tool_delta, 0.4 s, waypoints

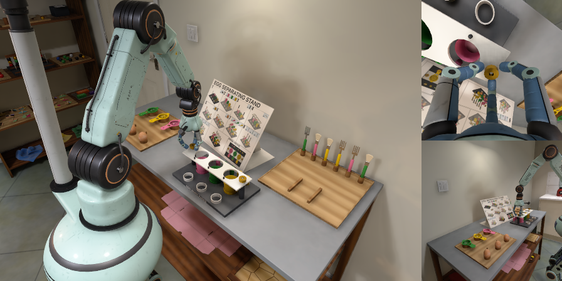R -93 657 954, 0 100 -1, -65 0 76, 33, tips 0 -24 147, 21 12 146, -21 13 147. Base. Camera 1596, -1 55 83, 100 2 0

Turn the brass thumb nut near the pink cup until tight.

R500500500500500397499t500500500i500500500m500500500 B500500500
